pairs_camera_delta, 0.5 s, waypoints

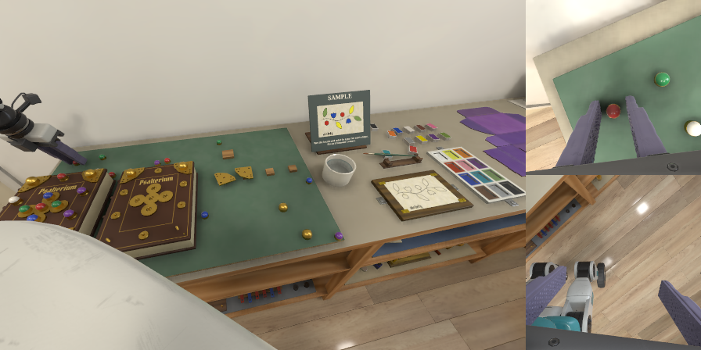R 385 134 129, 0 69 72, 80 44 -42, 128. L -642 -51 683, 2 44 90, 100 4 -5, 35. Base. Head 27 46. Camera 481, 0 -69 -72

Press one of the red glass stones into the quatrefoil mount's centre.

R: position x=+0 y=+0 z=+0 | L: grip=-35 | base forward=+0 left=+0 turn_left=+0.0
